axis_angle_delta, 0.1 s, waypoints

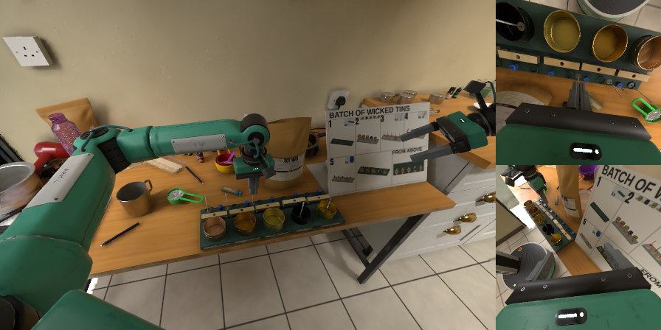R 697 -264 233, 3 77 -64, 100 -4 0, 100. L 549 142 81, 0 0 -100, -49 87 0, 1. Base. Head 18 38. Camera 138 26 518, 75 24 -62, 31 -95 0

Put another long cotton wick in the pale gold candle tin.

right position: 0.0 -0.1 0.0; rotation: -0.67 -0.42 0.61 0.6
left position: -1.0 -0.3 5.0; rotation: 0.07 -0.04 1.00 0.8; gripper: 0.0
base: 0.0 0.0 0.0
head: -0.1 0.0
